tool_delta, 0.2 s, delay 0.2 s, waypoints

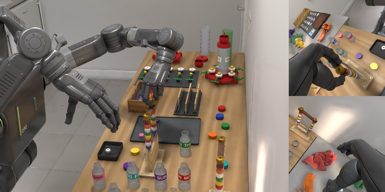R -149 482 823, 0 100 0, 98 0 -20, 96, tips 15 -12 123, 21 106 124, 4 106 125, -13 107 122, -28 104 102. L -5 669 1274, 0 100 1, 58 -1 81, 29, tips 15 -25 124, 23 -69 125, 7 -69 126, -10 -40 64, -21 -39 59. Base. Camera 914, -2 46 89, 100 5 0

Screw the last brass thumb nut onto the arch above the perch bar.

R501500500 L502500500501500397500t500500500i500500500m500500500r500500502l500500500 B500500500
